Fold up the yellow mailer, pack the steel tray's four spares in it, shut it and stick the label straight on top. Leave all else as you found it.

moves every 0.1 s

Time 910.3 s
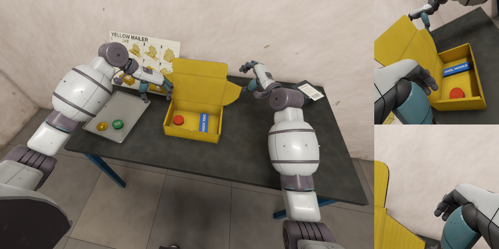C554 R564633409459572556515445582072t521511653i530604655m506605654e585648250 L461642389501600500404501473080t521492654i529392654m505392654e381620294 E511554

L445496504500487501500
L445499500500486500500
L445502495500484500500e471494467
L447506490500483500500e473496462
L449509485499482500500e474496458
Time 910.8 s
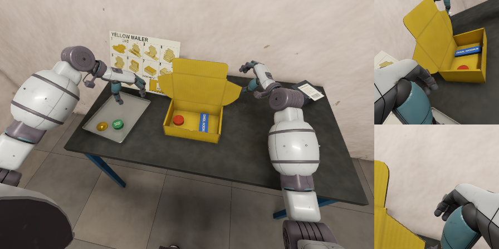C554 R564633409459572556515445582072t521511653i530604655m506605654e585648250 L432642388501600500414501448080t521492654i529392654m505392654e365616278 E511554

L453512483499482501500
L456518482500482501500
L464526484500485501500
L474535488500489500500
L485541494500494501500
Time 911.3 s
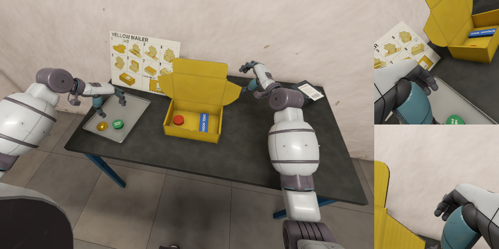C554 R564633409459572556515445582072t521511653i530604655m506605654e585648251 L412653380501600500433500426080t521492654i529392654m505392654e357617258 E511554

L494545498500497501500
L499535501e511514494
L501518500
L501503500
hold
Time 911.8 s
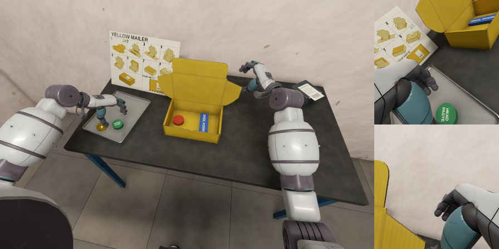C554 R564633409459572556515445582072t521511653i530604655m506605654e585648250 L410666379500600500435500424080t521492654i529392654m505392654e360621254 E511554

hold
hold
L499514499t500499500i500502500m500502500
L499526498t500496500i500505500m500505500
L499530497
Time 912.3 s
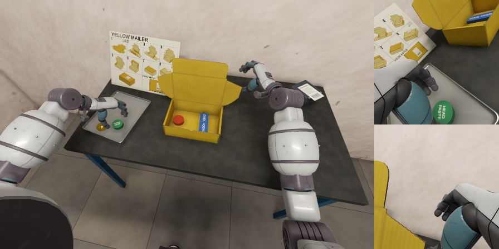C554 R564633409459572556515445582072t521511653i530604655m506605654e585648250 L410670379500600500434500425079t521492654i529392654m505392654e362623253 E511554

L499523500t500496500i500505500m500505500
L500514500t500497500i501505500m500505500
Lt500497500i501505500m500505500
L500500500t500497500i500505500m500505500
Lt500497500i500505500m500505500
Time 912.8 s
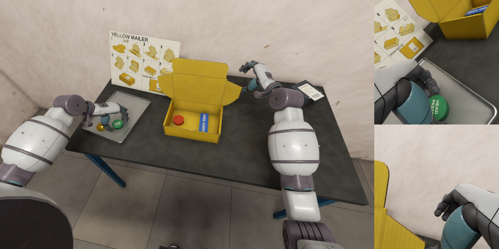C554 R564633409459572556515445582072t521511653i530604655m506605654e585648250 L410679379500600500434500425066t521487654i530401654m505400655e363625252 E511554

Lt500496500i500505500m500505500
Lt500496500i500505500m500505500
Lt500496500i500505500m500505500
Lt500496500i500505500m500505500
Lt500495500i500505500m500505500
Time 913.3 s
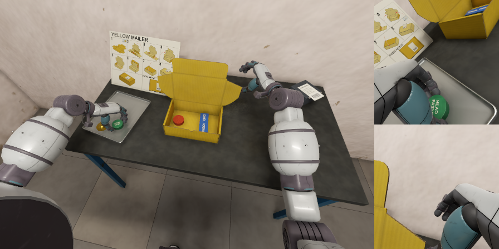C554 R564633409459572556515445582072t521511653i530604655m506605654e585648250 L409679379500600500434500424053t521482654i530408654m506408655e363625252 E511554

Lt500495500i500505500m500505500
Lt500498500i500501500m500501500
Lt500493499i500503499m500501499
Lt501488498i500505499m500502499
Lt501487498i500506499m501504499
L500497500t501487498i500509499m501506499
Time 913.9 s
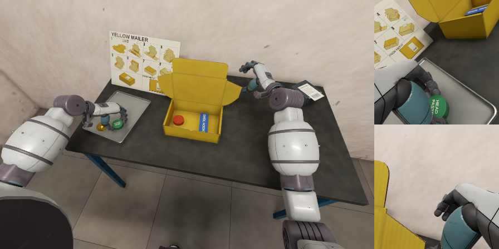C554 R564633409459572556515445582072t521511653i530604655m506605654e585648250 L409679378500600500434500424048t522479653i530410655m506410655e363625252 E511554

L500493500
L500488500
L500486500
L500490500
hold
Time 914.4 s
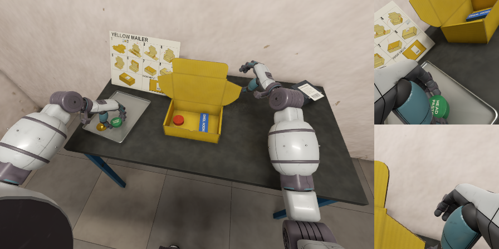C554 R564633409459572556515445582072t521511653i530604655m506605654e585648250 L409674379500600500434500424048t522479653i530411655m506410655e362623252 E511554

hold
hold
L500479500
L500458500
L500446501e488485508
L503450500
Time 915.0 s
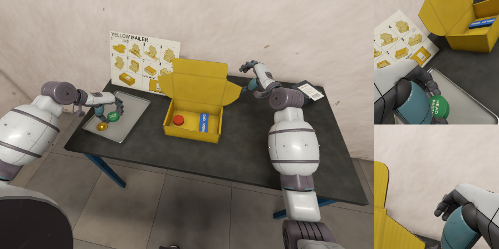C554 R564633409459572556515445582072t521511653i530604655m506605654e585648250 L410662379500600500434500424048t522479653i530411655m506411655e358619254 E511554

L510451504500499500500
L520455509
L534466514499498500500
L545479518499497499500
L552490519500496499500e528515535
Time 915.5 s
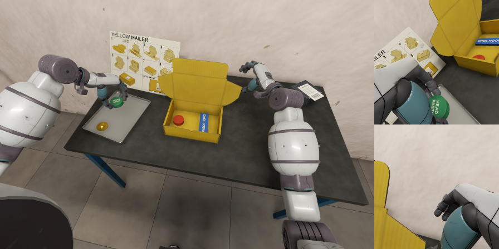C554 R564633409459572556515445582072t521511653i530604655m506605654e585648250 L423640384500600500437500422048t522479653i530411655m506411655e360616267 E511554

L554497518500496500500e533519532
L556502512500497500500
L557504507501497500500
L557506501501497500500
L557507497501497500500
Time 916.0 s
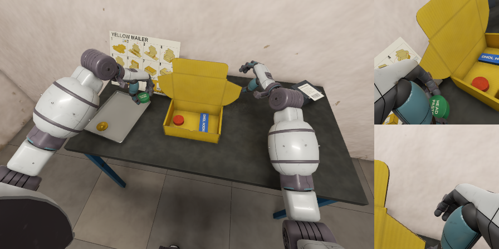C554 R564633409459572556515445582072t521511653i530604655m506605654e585648250 L449640390500600500442499419048t522479653i530411655m506411655e377625281 E511554

L557508493501498499500
L556509491500498499500
L555510489500498500500e538520507
L556510488500498500500
L556509488500498500500
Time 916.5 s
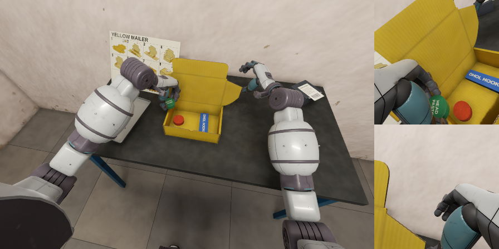C554 R564633409459572556515445582072t521511653i530604655m506605654e585648250 L482646385500600499446499416048t522479653i530411655m506411655e396635286 E511554

L554509489501498500500
L549517491501498500500
L542526494
L527536499500499499500
L513542503
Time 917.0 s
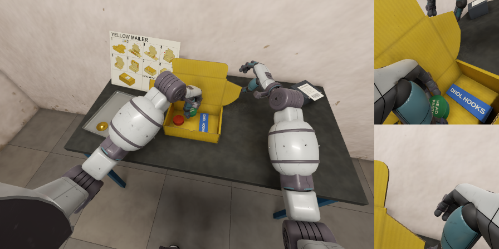C554 R564633409459572556515445582072t521511653i530604655m506605654e585648251 L505657381500600500448500414048t522479653i530411655m506411655e413642287 E511554

L503546505
L500544506
L499538504
L499529501
L499516499
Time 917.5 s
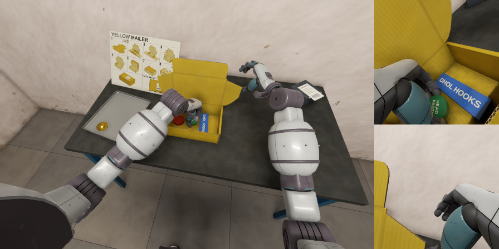C554 R564633409459572556515445582072t521511653i530604655m506605654e585648250 L506678383500600500449500414048t522479653i530411655m506411655e414645281 E511554

hold
hold
hold
Lt501490499i499506499m500504499
Lt500497500i500502500m500501500
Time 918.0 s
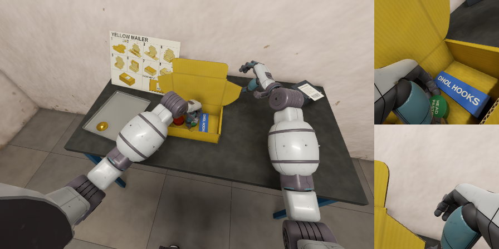C554 R564633409459572556515445582072t521511653i530604655m506605654e585648250 L506679383500600500449500414048t522479653i530411655m506411655e414645280 E511554

Lt500501500i500499500m500499500
L500500500
Lt500501500i500499500m500499500
Li500499500m500499500
Lt500503500i500497500m500497500
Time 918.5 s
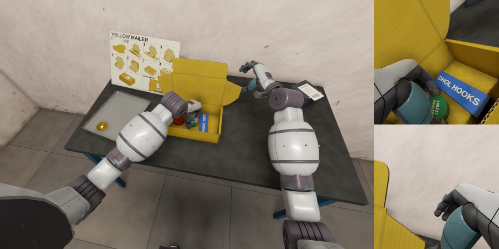C554 R564633409459572556515445582072t521511653i530604655m506605654e585648250 L506679383500600500449500414052t522482653i530409655m506409655e414645280 E511554

Lt500505500i500493500m500493500
Lt500503500i500493500m500493500
Lt500501500m500493499
L500496500t500498500
L500479498t500497500i499500500
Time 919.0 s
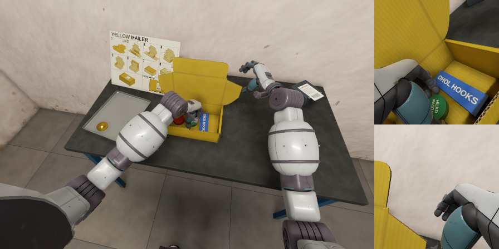C554 R564633409459572556515445582072t521511653i530604655m506605654e585648250 L506678383500600500449500414062t522484653i530402655m506401654e414645280 E511554

L499460495
L498449493m500501500
L495450493m500502500
L485454497499504501500
L473460501499508501500
